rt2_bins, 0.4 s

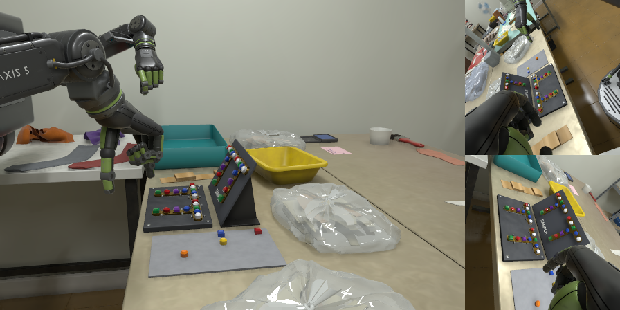R 348 -202 909, 0 0 -100, 62 78 0, 54, tips 15 -1 124, 15 94 126, 7 43 74, -9 40 66, -21 39 59. L 342 337 998, 0 0 -100, -17 99 1, 17, tips 17 -25 106, 17 -70 108, 6 -44 74, -10 -40 66, -21 -39 59. Base. Camera 420 -847 1098, 15 96 -23, 99 -15 0

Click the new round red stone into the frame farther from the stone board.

1 128 128 128 128 128 128 110 128 128 128 128 128 128 128 128 128 128 128 128 128 128 128 128 128 128 128 128 128 209 128 128 128 128 128 128 128 128 128 128 128 128 128 128 128 128 128 128
